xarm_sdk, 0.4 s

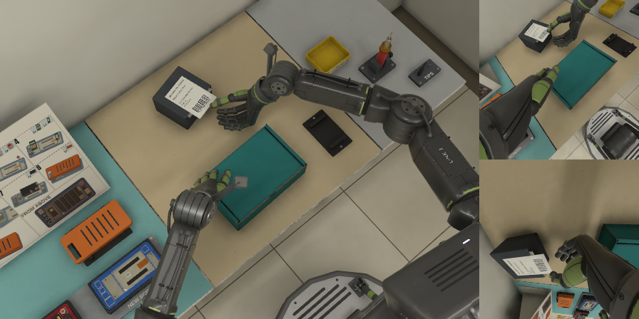R 697 -45 84, 55 78 -29, -20 -21 -96, 32, tips 15 23 124, 21 71 125, 4 71 125, -12 71 122, -27 73 109. L 454 112 151, -42 -20 -89, -89 30 35, 30, tips 57 -104 74, 27 -143 97, 4 -154 102, -18 -145 98, -40 -122 85. Base. Camera 158 295 1360, 29 -21 -93, -63 -78 -2
right.set_servo_cartesian([696.6, -45.1, 84.0, -106.7, 2.6, -36.0])
right.set_gripper_position(287)
right.move_thumb(14.8, 23.4, 124.3)
right.move_index(20.9, 70.7, 125.2)
right.move_middle(4.0, 70.9, 125.4)
right.move_ring(-12.4, 70.9, 121.8)
right.move_little(-27.5, 72.8, 109.5)
left.set_servo_cartesian([454.3, 112.4, 150.7, 158.5, -17.4, -101.7])
left.set_gripper_position(265)
left.move_thumb(56.5, -103.7, 74.2)
left.move_index(26.5, -143.5, 96.7)
left.move_middle(4.2, -153.8, 101.7)
left.move_ring(-17.8, -144.7, 97.7)
left.move_little(-39.8, -122.5, 85.4)
base.move(0.0, 0.0, 0.0)

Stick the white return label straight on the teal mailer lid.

right.set_servo_cartesian([702.6, -40.2, 81.3, -105.0, 2.4, -35.9])
right.set_gripper_position(200)
right.move_thumb(14.8, 28.4, 124.3)
right.move_index(20.9, 65.7, 125.2)
right.move_middle(4.0, 65.9, 125.4)
right.move_ring(-12.4, 65.9, 121.8)
right.move_little(-27.5, 68.8, 109.5)
left.set_servo_cartesian([454.1, 112.4, 150.8, 158.5, -17.4, -101.8])
left.set_gripper_position(268)
left.move_thumb(55.7, -103.7, 73.8)
left.move_index(26.5, -143.6, 96.6)
left.move_ring(-17.9, -144.7, 97.7)
left.move_little(-39.1, -121.7, 86.1)
base.move(0.1, 0.0, 0.0)
